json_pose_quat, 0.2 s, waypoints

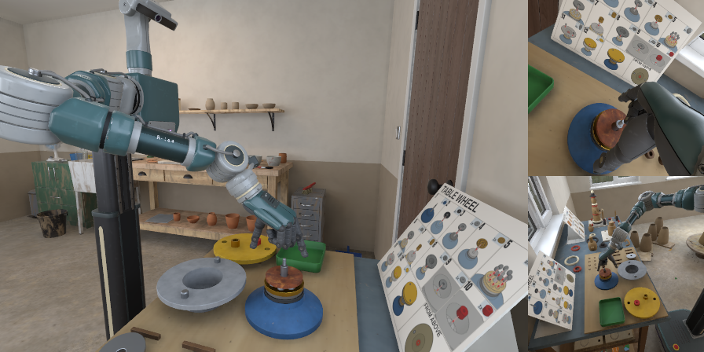R 571 -206 145, -1 15 -99, 100 -2 -1, 71, tips 15 -13 123, 15 104 124, 7 43 74, -10 40 66, -22 40 59. Base. Camera 701 -738 400, -29 94 -17, 95 30 1
{"arm": {"position": [0.571, -0.206, 0.145], "rotation": [0.058, -0.713, -0.697, -0.050], "gripper": 0.071, "thumb": [0.015, -0.013, 0.123], "index": [0.015, 0.104, 0.124], "middle": [0.007, 0.043, 0.074], "ring": [-0.010, 0.040, 0.066], "little": [-0.022, 0.040, 0.059]}, "base": [0.000, 0.000, 0.000]}

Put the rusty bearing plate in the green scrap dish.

{"arm": {"position": [0.589, -0.224, 0.127], "rotation": [0.069, -0.712, -0.696, -0.063], "index": [0.015, 0.106, 0.124], "middle": [0.007, 0.044, 0.074]}}
